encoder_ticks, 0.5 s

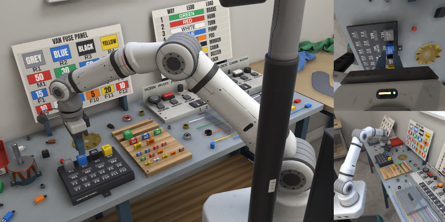R joints -60 41 73 0 66 130, 378 559 99, -1 0 -100, 94 34 -1, 21. Torso joints 447. Camera -521 417 725, 85 -14 -50, -20 -98 -5
1363,2518,2883,2053,2796,3530,21,447

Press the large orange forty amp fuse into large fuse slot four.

1476,2388,3106,2052,2704,3417,21,447
